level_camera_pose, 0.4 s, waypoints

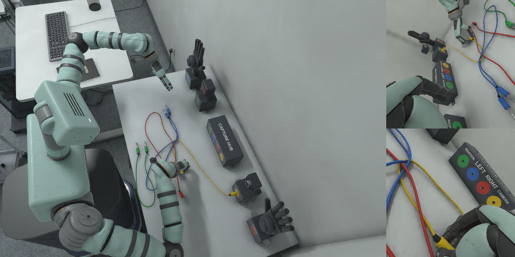R 28 1061 389, 0 100 0, 81 0 59, 9, tips 13 31 103, 18 52 104, 3 52 104. L -65 904 769, 27 96 9, -56 8 82, 81, tips 13 10 103, 18 -89 104, 3 -90 105. Base. Camera 1872, 7 86 50, 100 -8 0
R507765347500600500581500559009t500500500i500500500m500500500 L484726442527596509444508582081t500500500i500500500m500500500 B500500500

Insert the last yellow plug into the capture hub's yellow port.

R507760348500600500581500559000t502513495i500490497m500495498
